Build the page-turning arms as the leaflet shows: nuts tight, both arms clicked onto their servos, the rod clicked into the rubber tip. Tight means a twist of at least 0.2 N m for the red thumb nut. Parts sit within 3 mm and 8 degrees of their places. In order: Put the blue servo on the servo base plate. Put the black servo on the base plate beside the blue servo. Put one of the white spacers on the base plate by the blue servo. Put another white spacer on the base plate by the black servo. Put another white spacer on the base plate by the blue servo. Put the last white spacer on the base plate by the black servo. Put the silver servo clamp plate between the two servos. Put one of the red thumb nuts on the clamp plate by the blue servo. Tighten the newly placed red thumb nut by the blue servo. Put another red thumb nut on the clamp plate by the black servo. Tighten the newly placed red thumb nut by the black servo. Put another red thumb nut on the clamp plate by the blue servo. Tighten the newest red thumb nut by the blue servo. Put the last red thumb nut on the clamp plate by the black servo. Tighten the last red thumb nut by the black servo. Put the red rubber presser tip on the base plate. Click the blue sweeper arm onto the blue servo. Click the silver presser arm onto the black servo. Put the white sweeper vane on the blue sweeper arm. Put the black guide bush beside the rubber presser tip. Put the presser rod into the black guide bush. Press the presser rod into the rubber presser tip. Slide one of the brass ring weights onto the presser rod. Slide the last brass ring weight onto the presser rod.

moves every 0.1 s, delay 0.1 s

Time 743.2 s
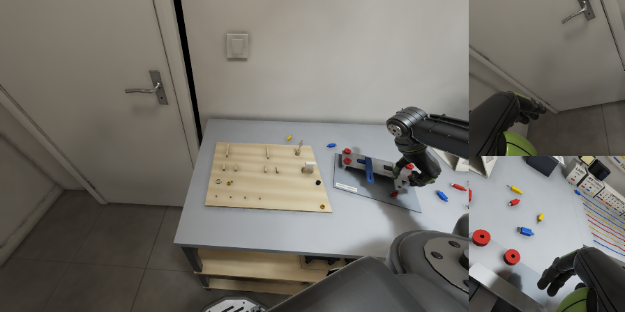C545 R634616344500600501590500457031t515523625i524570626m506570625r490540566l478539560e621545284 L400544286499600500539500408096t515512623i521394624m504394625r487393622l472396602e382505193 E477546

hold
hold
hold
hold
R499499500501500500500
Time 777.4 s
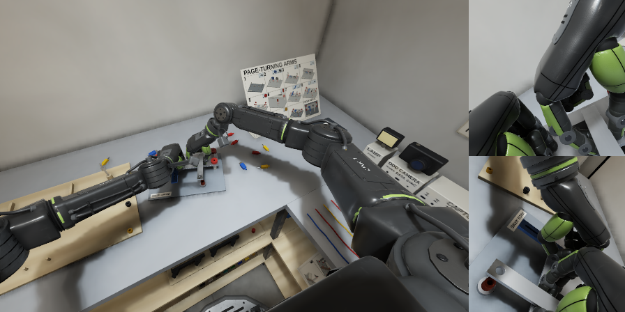C545 R466623370499600500401499489010t515534624i523560625m507559625r490540561l479539555e551570334 L449624372510592538523535409000t521456581i517452625m506457574r490460567l478461560e400572274 E477546

Rt503530486m498486493r500501497l500501498
R499497499 L499512498
R499495499 L499514498i499499500
R499493500r500501498l500501498 L500515498
R499490500 L500517498i500499500
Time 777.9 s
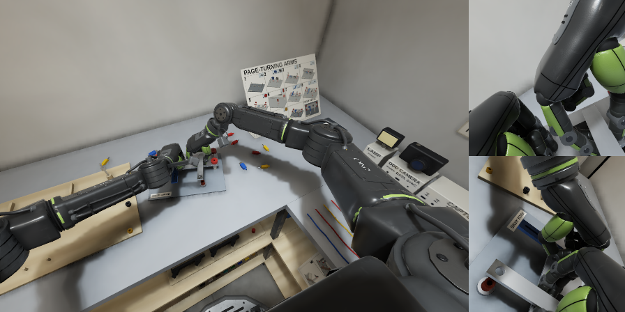C545 R466623370499600500401499489010t515534624i524560625m506559625r490541558l479540553e552570334 L449624372510592538522535409000t521456581i517453624m506457574r490460567l478461560e400573274 E477546

R499488500
R499486500r499501499l500501499
Rt503526488i497486495m499488494 Li499496502
Rt503516492
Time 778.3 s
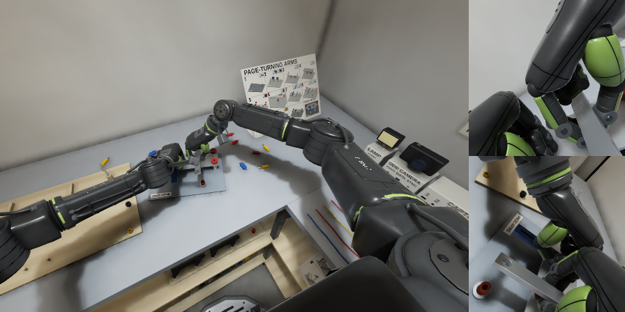C545 R466619370498600501401498489000t516548619i523554623m506551622r490542556l478541551e552568334 L449624372510592539523536409000t521456581i518453624m506457574r490460567l478461560e400573274 E477546

Rt503516492r500501500 Li499499501
Rt503517492i498487495 L499517498
Rt503518491m500492496 Li499497501
Li499496501
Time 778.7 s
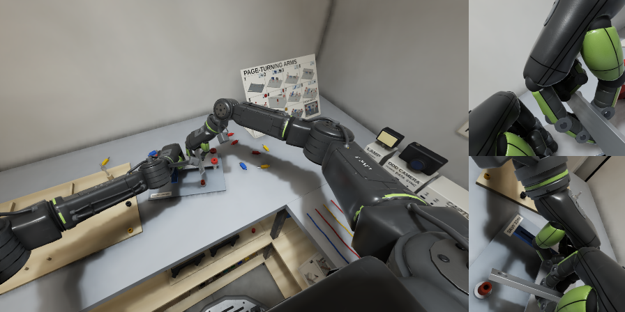C545 R466619371499600501401499489000t516548620i522554624m505551622r490543556l478542551e552568335 L449625372510592539522536409000t521456581i517453624m506457574r490460567l478461560e400573274 E477546

R500501501i498486494m500491496
Rt503518491
Rt503519490
Rm498491495 Li499497501
